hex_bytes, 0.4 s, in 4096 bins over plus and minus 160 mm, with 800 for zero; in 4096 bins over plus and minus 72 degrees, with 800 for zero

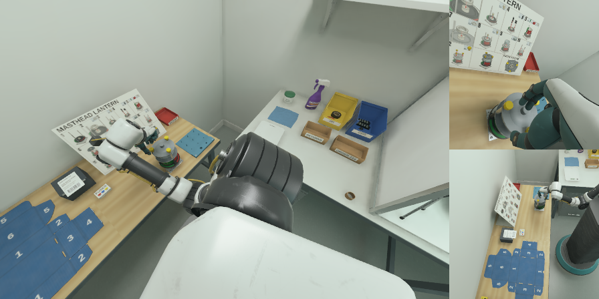R -331 522 393, 0 100 0, -26 0 97, 44, tips 15 17 124, 23 77 125, 6 76 125, -10 40 66, -22 39 60. Base. Head -69 54. Camera 1553, 0 81 59, 100 0 0

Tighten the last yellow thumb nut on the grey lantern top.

done
